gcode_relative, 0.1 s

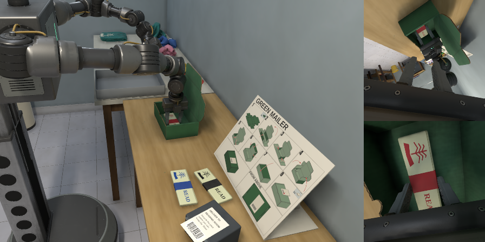R 592 26 828, -1 14 -99, 100 4 -1, 52. L 551 270 1029, 13 -81 -57, 74 -31 60, 32. Base. Camera 297 -1086 1529, 25 82 -52, 96 -26 5

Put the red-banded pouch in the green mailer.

T1 G91 G1 X0.0 Y0.4 Z-1.1 A0.0 B0.0 C0.0 S75.6
